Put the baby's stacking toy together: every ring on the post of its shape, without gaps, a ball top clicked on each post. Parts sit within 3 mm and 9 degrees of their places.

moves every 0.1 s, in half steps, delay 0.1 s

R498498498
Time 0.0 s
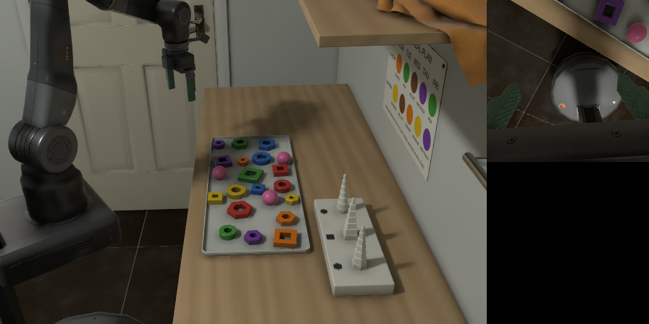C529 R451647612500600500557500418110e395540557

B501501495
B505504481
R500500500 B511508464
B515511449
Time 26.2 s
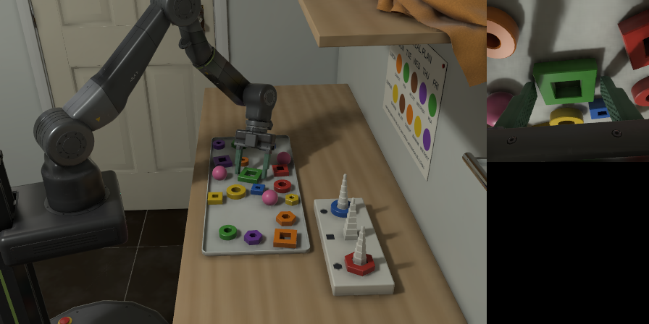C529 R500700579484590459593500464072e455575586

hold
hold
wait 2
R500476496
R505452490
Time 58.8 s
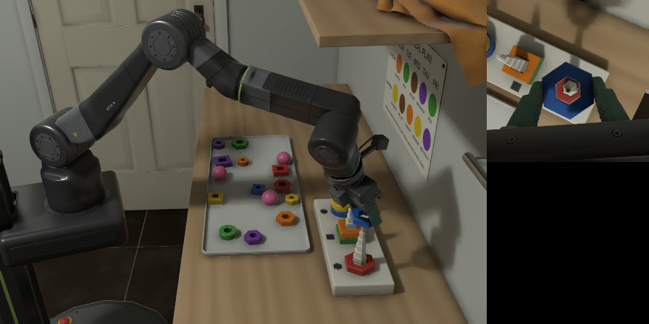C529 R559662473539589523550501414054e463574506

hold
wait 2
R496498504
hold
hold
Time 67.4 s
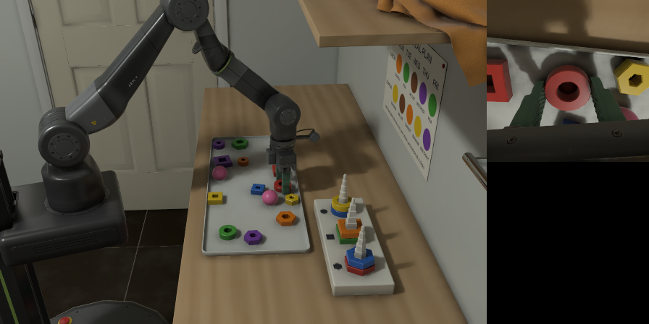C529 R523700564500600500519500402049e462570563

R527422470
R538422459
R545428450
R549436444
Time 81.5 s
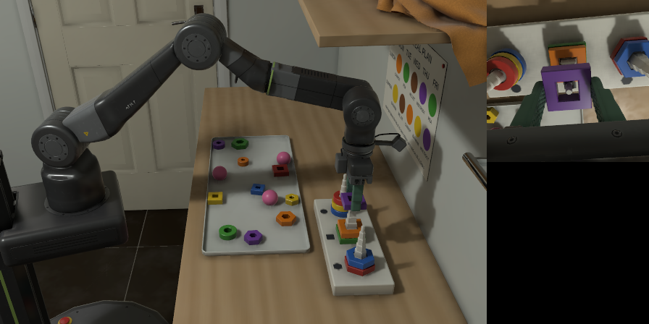C529 R558671499500600500500500400049e474582527

R496556502
R498540502
R498524500
R498514502
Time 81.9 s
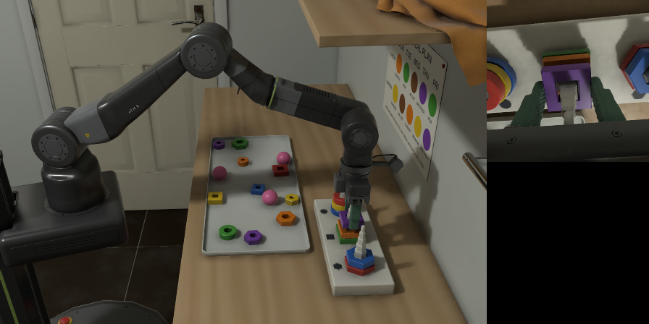C529 R558684499500600500500500400049e477586526

R498508502
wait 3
R498498502500500500516
hold
hold
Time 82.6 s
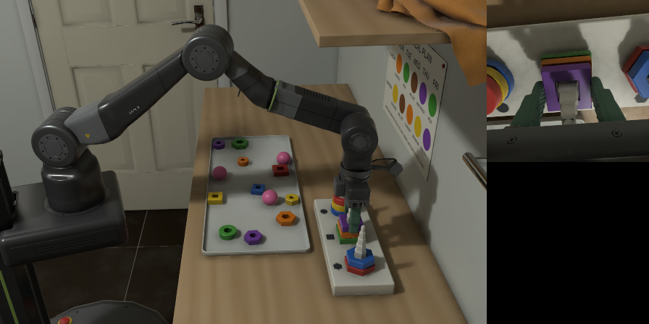C529 R558686499500600500500500400049e478588526

hold
hold
hold
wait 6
R496474500
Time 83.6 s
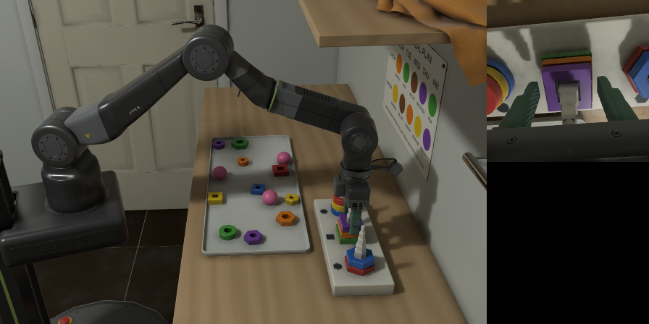C529 R558686499500600500500500400065e478588526

R496448502
R495420506
R490406517
R479406538
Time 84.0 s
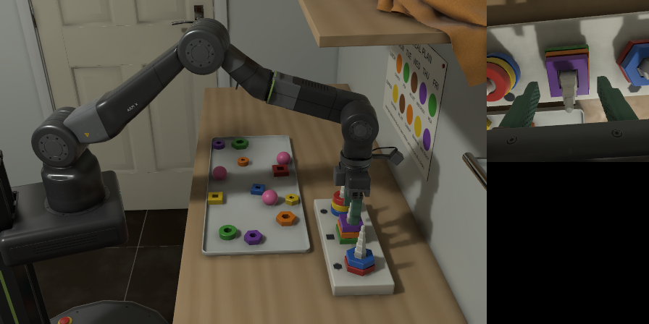C529 R557677500500600500500500400065e475583527

R466420561500498498497
R459442581
R454462590500498498500
R451480596500498498500
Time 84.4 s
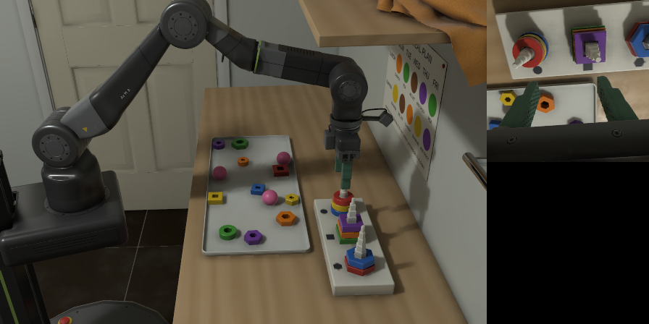C529 R553661509501600500501500400065e466570533

R449490598500496496500
R449498598
R449504598500498496500
R451510596502496496500
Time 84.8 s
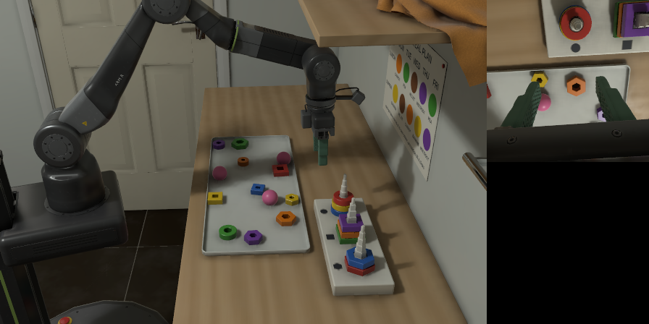C529 R543657529504600500503500400062e455560543

R451512596502496496500
R451514596500498496500
R449518596500498496500
R450520594500496498500
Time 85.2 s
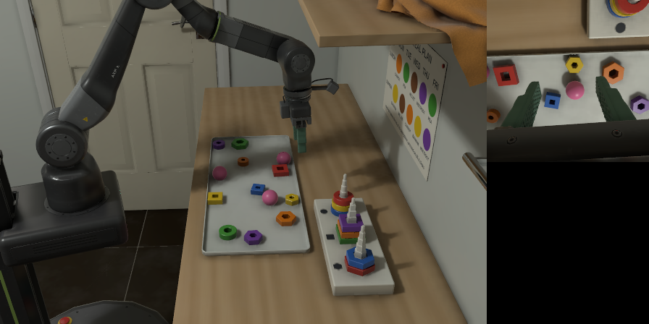C529 R533660550506600500505500400062e447555552

R452524594500496498500
R454524594502496496500
R452526594502496496500
R452528592500498496500
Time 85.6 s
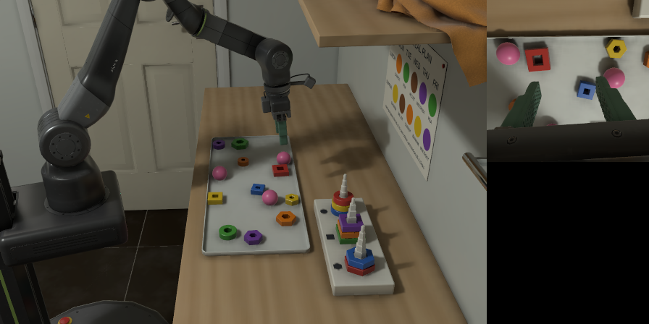C529 R522665571509600500508499400062e442553561

R452530592500498496500
R454532592502496496500
R454532592502496496500
R452534590
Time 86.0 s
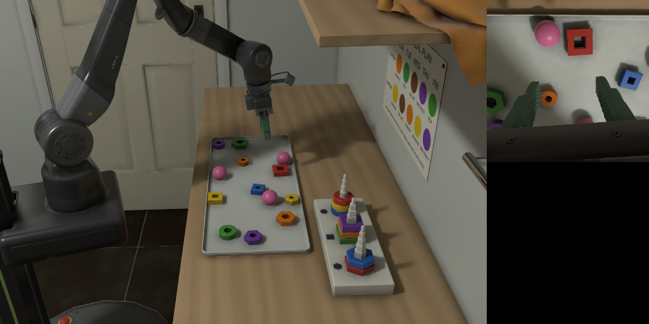C529 R511672594512599501510500401062e438553571

R452534590502498496500
R454538590502496496500
R456538586500496496500
R459538581500496496500
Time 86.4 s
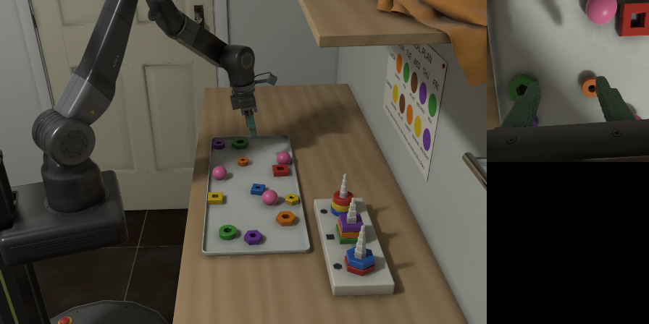C529 R501680614515599502512500401062e435557583

R464532571
R472524550502498498500
R483516531
R491508513
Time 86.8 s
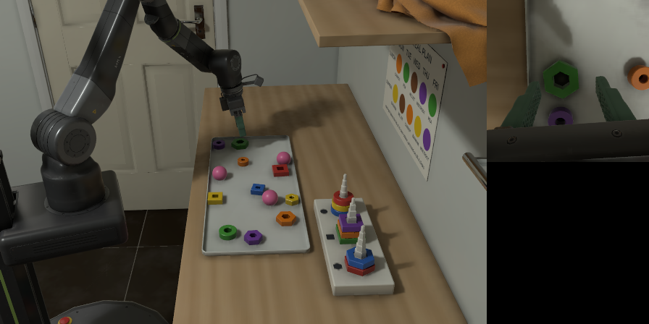C529 R494688629517599502514499401062e432561593

hold
hold
hold
hold
hold
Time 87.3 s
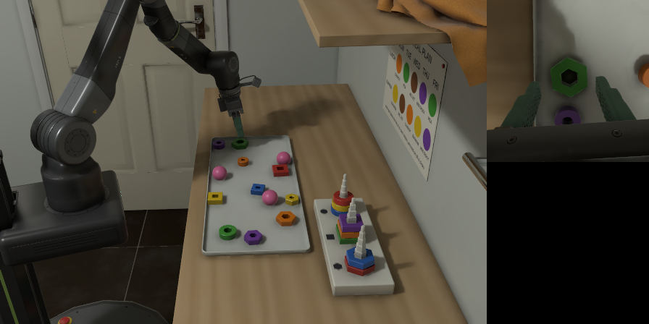C529 R493689631517599502514500401062e432562594

R502498496
hold
R500498496
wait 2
R498524498
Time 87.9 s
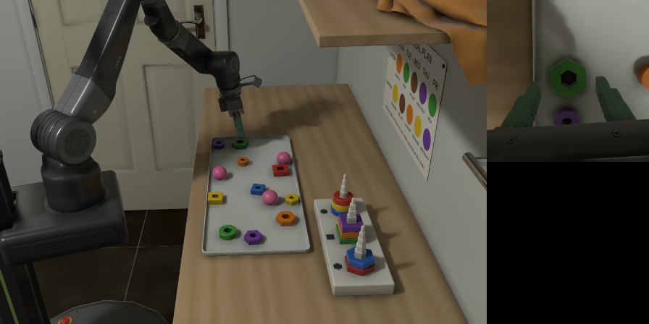C529 R493689631517599502514500401062e432562594

R498548498
R498552496
R498536498
R498524498
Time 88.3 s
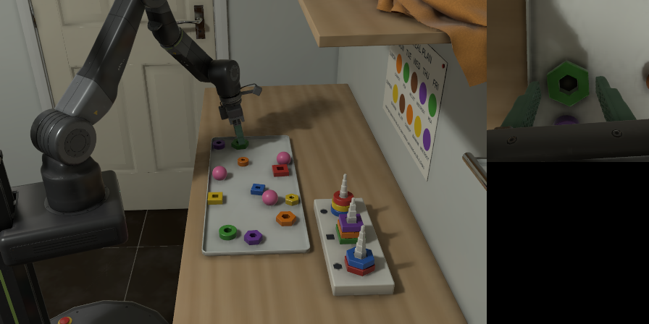C529 R493697631517599502514500401062e435567597

R498516498
hold
hold
R498498498500500500474
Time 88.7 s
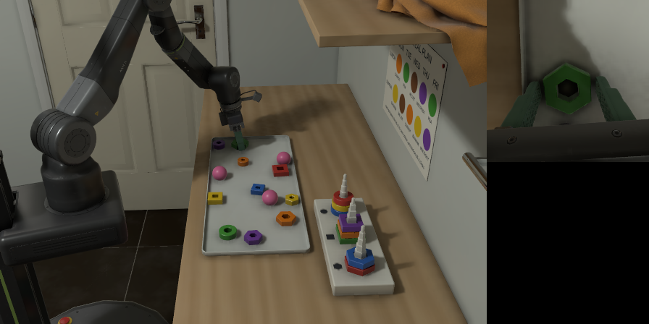C529 R493701631517599502514500401062e437569599

hold
hold
hold
hold
hold
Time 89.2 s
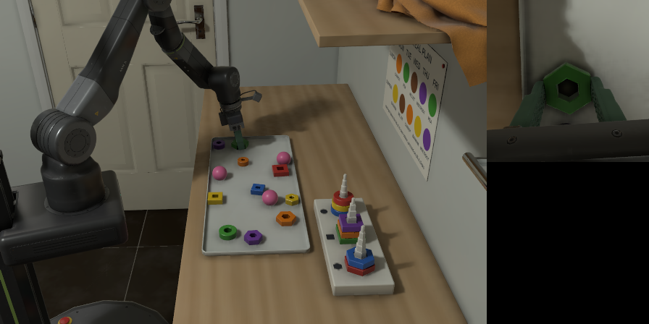C529 R493701631517599502514500401049e437569599

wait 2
R503478490
R508458477
R521450446502502500500
R531452416500504500500
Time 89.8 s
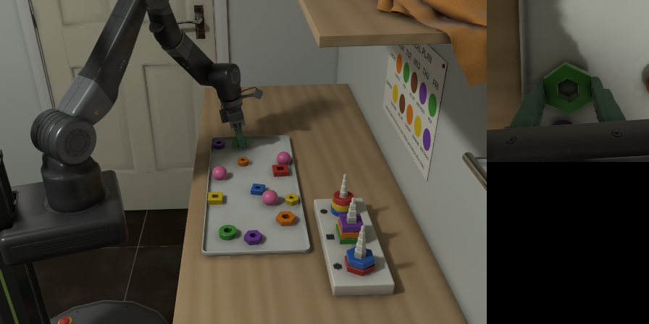C529 R494697629517599502514500401049e436566596

R539456401500506500500
R541460399500508500500
R541462399500510500500
R541464397498512500500
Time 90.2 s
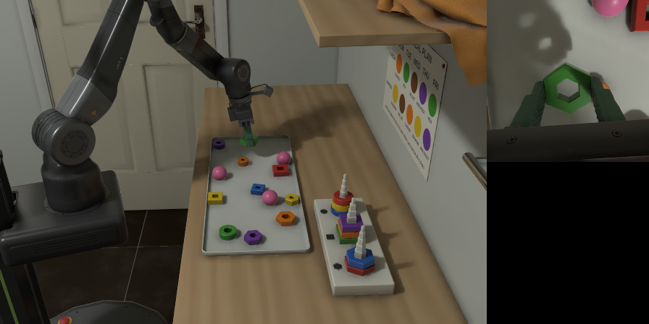C529 R502687609517599502510501401049e438559583

R539466397498514498500
R541466397498514498500
R541468397498514500500
R541468397500514500500
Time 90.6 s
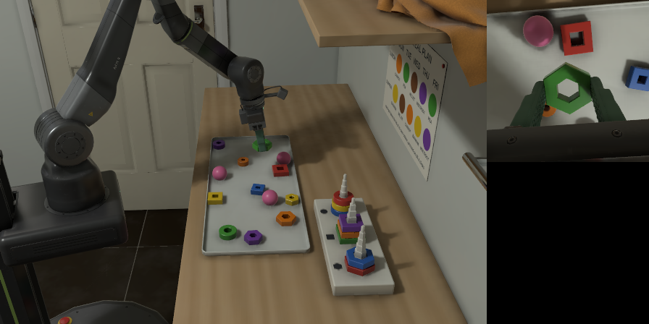C529 R511680588518598500501500400049e440555570

R541470397500514500500
R541470397500514500500
R541472397498514500500
R541472397498514500500
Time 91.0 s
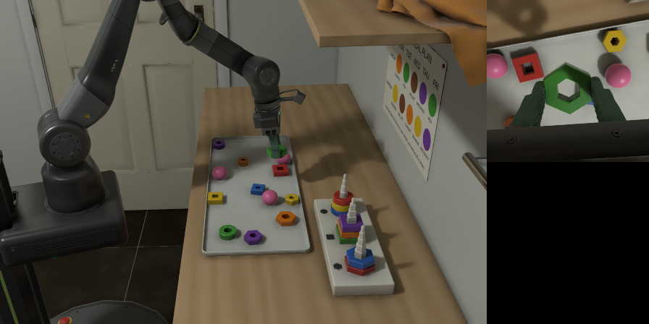C529 R520674565517599499490501400049e443553559

R541474397498514500500
R541474397500514500500
R541474397500512498500
R541476397498514498500
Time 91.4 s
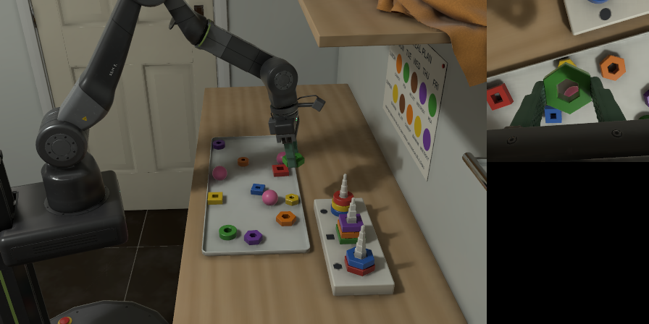C529 R528669546517599497481500402049e447554549

R541478397498514500500
R541480397500514500500
R541480397500514500500
R541482397498514500500
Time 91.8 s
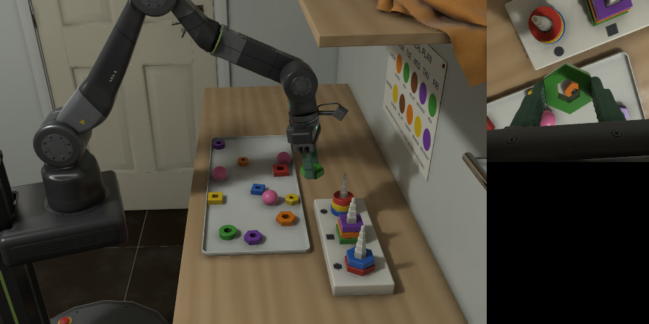C529 R539664521516599495470500405049e452557539

R541482395498514500500
R541486395498514498500
R541490397500514498500
R541494399500512500500
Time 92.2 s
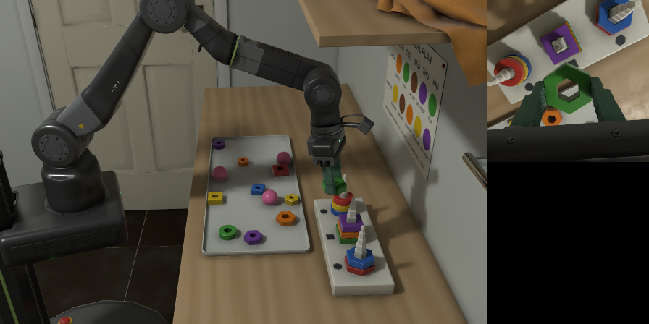C529 R548660498516599493460500408049e459563529

R537500405498512500500
R531506416498512498500
R523508442498508498500
R513508463500504500500
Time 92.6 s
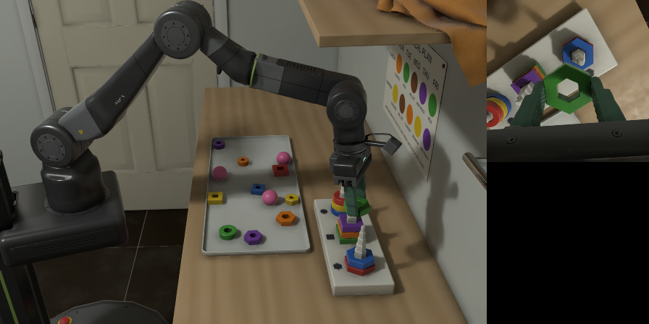C529 R557661477515599492452500412049e467574519

R505504484500502500500
hold
hold
hold
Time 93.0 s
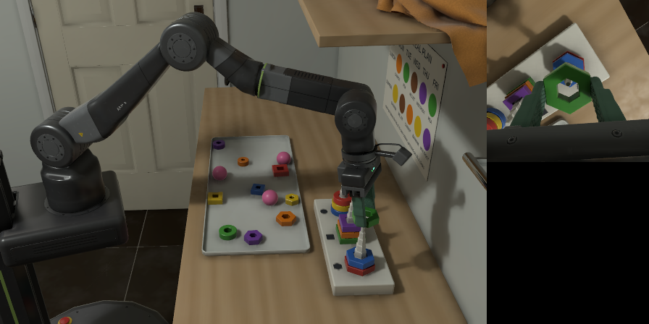C529 R559662472515599492450500413049e470578516

hold
hold
R496498504
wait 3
R496520504
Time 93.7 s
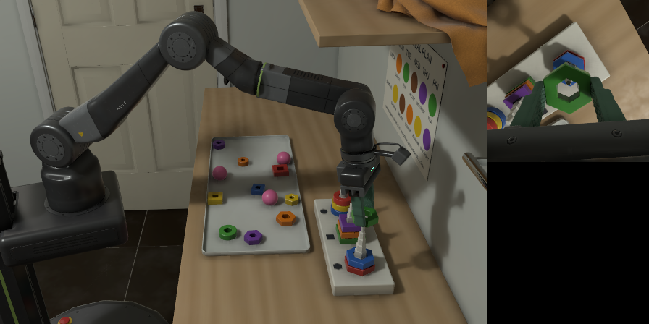C529 R558662473515599492450500413049e469578516

R494542503
R496564504
R498570502
R498568502
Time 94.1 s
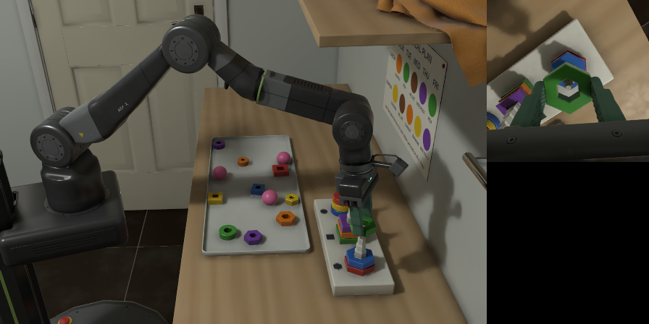C529 R558671473515599492450500413049e471580516

R498556500
R498538500
R496524502
R498514502
